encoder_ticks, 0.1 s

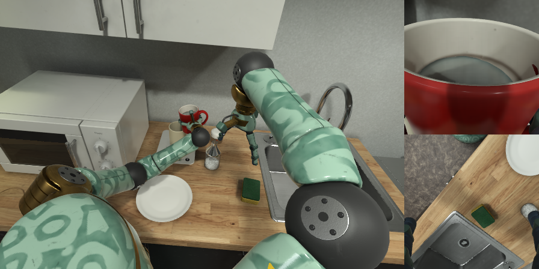R joints 138 15 -104 80 133 -98 -27, 359 0 378, 0 0 -100, 0 100 0, 83, tips 0 -50 96, 0 49 97. L joints 45 23 -21 79 140 84 -16, 538 364 183, 46 86 -21, 89 -44 14, 70, tips 0 39 99, 0 -42 97. Torso joints 458. Camera 47 -200 695, 56 55 -62, 74 -67 7
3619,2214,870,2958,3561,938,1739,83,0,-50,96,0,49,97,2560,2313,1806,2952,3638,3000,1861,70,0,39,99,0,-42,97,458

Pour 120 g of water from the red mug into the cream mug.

3619,2215,871,2960,3562,938,1740,83,0,-49,96,0,49,97,2631,2292,1826,2818,3626,2951,1925,55,0,2,95,0,21,69,458
